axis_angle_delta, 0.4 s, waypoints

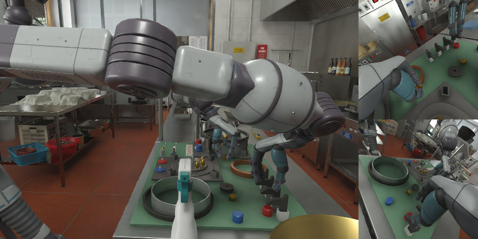R 853 -187 128, -1 2 -100, -38 92 2, 45, tips 21 25 154, 30 91 155, 6 91 155. L 807 117 90, -5 -11 -99, -94 33 1, 2, tips 22 -41 153, 24 -72 155, 9 -55 82. Camera 530 -849 466, 8 97 -22, 100 -9 1

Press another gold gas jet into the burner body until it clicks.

right position: 0.0 0.0 0.0; rotation: 0.78 -0.13 -0.62 0.1; gripper: 4.5; thumb: 0.0 -0.1 0.0; index: 0.0 0.0 0.0; middle: 0.0 0.0 0.0
left position: 5.4 -8.7 -1.9; rotation: -0.89 0.24 0.38 16.4; gripper: 0.0; thumb: 0.1 -0.7 -0.2; index: 0.1 0.7 -0.2; middle: 0.0 0.0 0.0
